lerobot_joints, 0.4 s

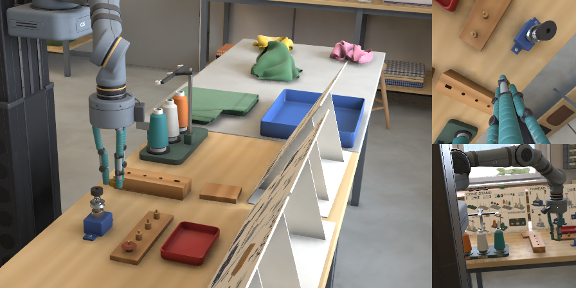R joints 18 40 79 49 -15 60 -64, 474 -470 63, 1 0 -100, -19 -98 0, 25. Torso joints 877. Base. Camera 1075 -1656 682, -27 89 -37, 95 30 3
{"j1.pos": 18.3, "j2.pos": 39.9, "j3.pos": 79.3, "j4.pos": 48.6, "j5.pos": -15.4, "j6.pos": 60.4, "j7.pos": -63.8, "grip.pos": 20, "t1.pos": 877.3, "forward.pos": 0.0, "left.pos": 0.0, "turn_left.pos": 0.0}

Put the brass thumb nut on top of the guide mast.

{"j1.pos": 3.7, "j2.pos": 53.1, "j3.pos": 63.1, "j4.pos": 70.0, "j5.pos": -14.4, "j6.pos": 54.9, "j7.pos": -76.5, "grip.pos": 0, "t1.pos": 877.3, "forward.pos": 0.0, "left.pos": -0.1, "turn_left.pos": 0.0}
